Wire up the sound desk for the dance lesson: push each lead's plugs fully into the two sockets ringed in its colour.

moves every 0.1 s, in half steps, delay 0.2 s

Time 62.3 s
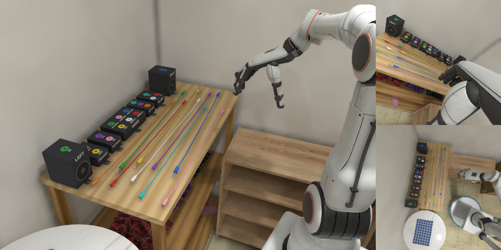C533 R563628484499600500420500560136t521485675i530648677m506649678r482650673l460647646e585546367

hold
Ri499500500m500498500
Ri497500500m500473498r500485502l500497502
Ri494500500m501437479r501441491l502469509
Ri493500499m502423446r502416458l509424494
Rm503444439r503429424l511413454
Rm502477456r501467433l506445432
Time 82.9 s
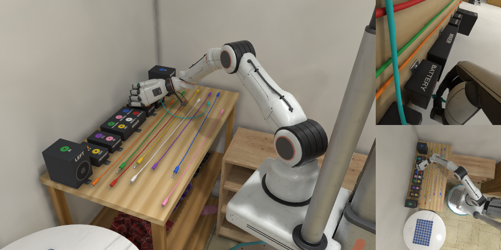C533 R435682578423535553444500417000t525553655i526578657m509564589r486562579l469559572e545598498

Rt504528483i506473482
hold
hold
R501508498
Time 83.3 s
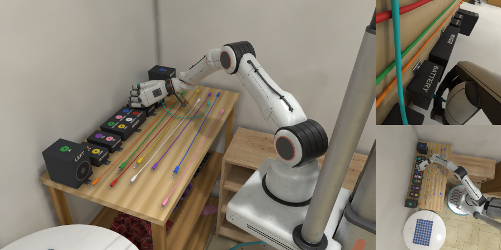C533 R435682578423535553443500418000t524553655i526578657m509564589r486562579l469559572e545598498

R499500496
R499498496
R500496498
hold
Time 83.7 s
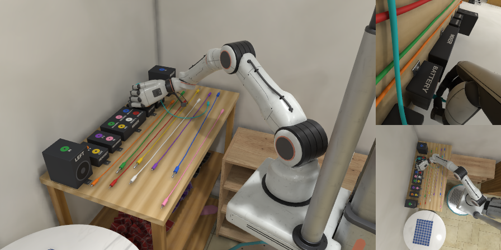C533 R435682578423536553443500418000t524553655i526578657m509564589r486562579l469559572e545597497

Rt504527484i506474483
hold
Rt504528482i506473481
Rt503522487i505479486
Rt501508496i502492496
R501498498t500499500i500501500
Rt500499500
R503498497t499498500i499502500
R514488491498502499500t500497500i500503500
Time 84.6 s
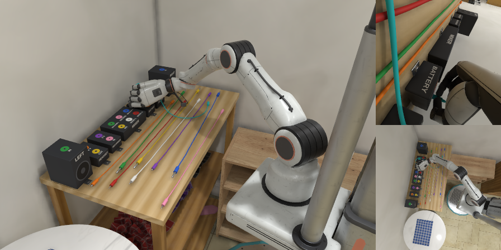C533 R435682577423536553443500418000t525552655i526579657m509564589r486562579l469559572e545597497

R528476481491504498500t500494500i499507500m500499503r500499502l500499502
R543460472477512497500t500495499i499507499m500499508
R549454464460518495500t500498499m500497510r500497508l501497507
R553452463449526493500m500499510r500498505l501498504
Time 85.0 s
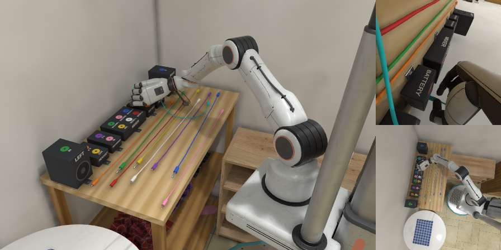C533 R440679575425539553441497419005t525548655i525584657m509563591r486561580l468559573e546593496

R556462466445532492500m500500503r500498509l501498508
R551472474445536494500m500500503r500499507
R548480485447540494500i500499500m499500503r500499507l501499505
R543490500451546493500r500500503
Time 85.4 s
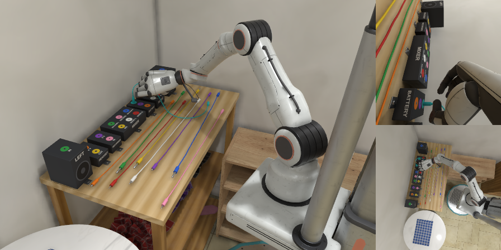C533 R453671567440564548423469444006t525547654i525587657m509561600r486558590l469556582e554575485

R541496515457550492500m500500503l501500502
R539504526463552490500m500501503r500500501
R538506532465556492500m500501502
R538508532468558493500
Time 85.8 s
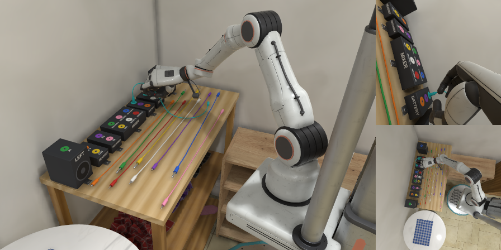C533 R462671568457580542410462482006t525547654i525587657m509561604r486557593l470555584e557569480

R538508530472558494500
R538508524474558496500
R539506520475560498500
R541506515475560500500
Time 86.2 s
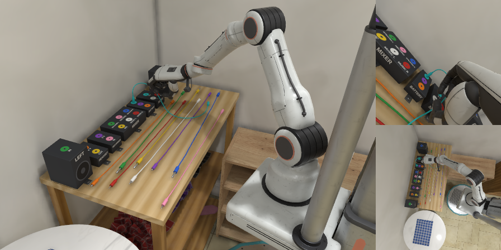C533 R471674575477591534411467530006t525547654i525587657m509561605r486557594l470555585e558565476

R540506511479558499500
R542506511482560500500
R542504511482562502500
R542504511484562504500
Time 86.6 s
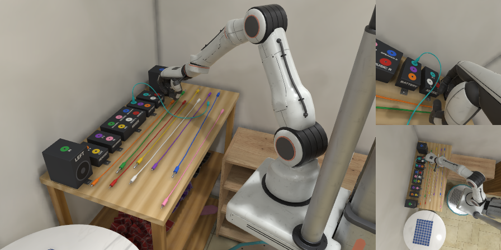C533 R481677578489597523434476571006t525547654i525587657m509561605r486557594l470555585e558563472

R544502512486562503500
R544504512491562504500
R545506510491562506500
R545508508493560506500
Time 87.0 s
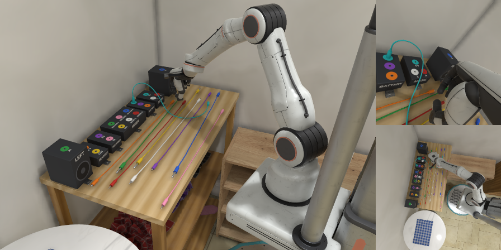C533 R490678580493599514475485596006t525547654i525587657m509561605r486557594l470555585e556562470

R546510506496560507500
R546512504498560509500
R548512503500560508500
R550514503502560510500
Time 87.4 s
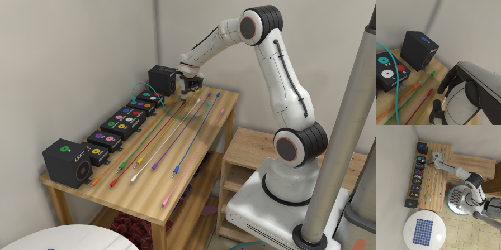C533 R500680581492599512521490597006t525547654i525587657m509561605r486557594l470555585e554563470

R550514503505560511500
R550514503507558513500
R548512503509558512500
R548512501509556512500
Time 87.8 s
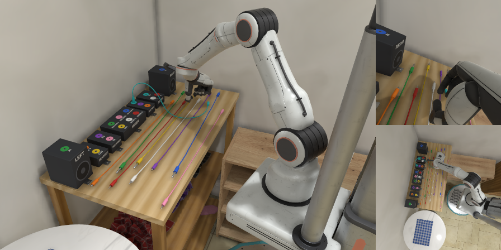C533 R511683582489598519562492578006t525547654i525587657m509561605r486557594l470555585e552565472

R546514502511554510500
R543514500510550508500
R537512500510546508500
R533512499510540508500
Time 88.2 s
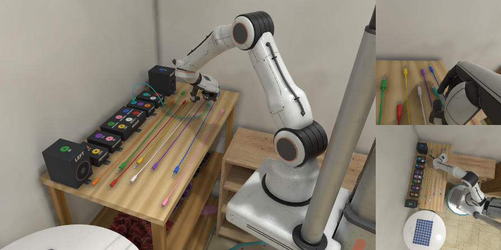C533 R521686584489594531589495546006t525547654i525587657m509561605r486557594l470555585e550568475

R527512500509532504500
R521514503507526503500
R514512505505520503500
R509508502502510501500
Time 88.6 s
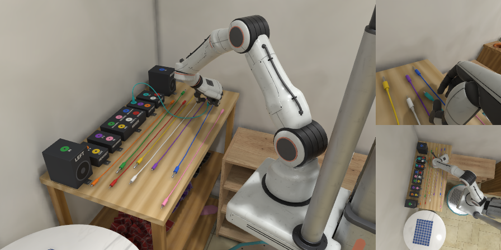C533 R528689584495591541599498517006t525547654i525587657m509561605r486557594l470555585e548573480

hold
R501498498500500500500
hold
hold
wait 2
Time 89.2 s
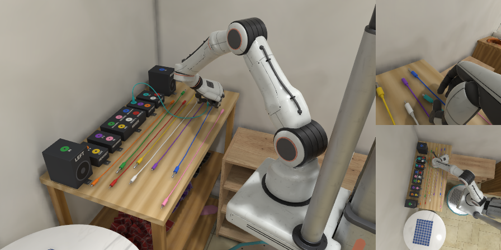C533 R529690585496591542599499512006t525547654i525587657m509561605r486557594l470555585e547574481

R500498498
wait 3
R501504512500504500500
R502508524502510500500
R501510531502512500500
R500508527500510500500
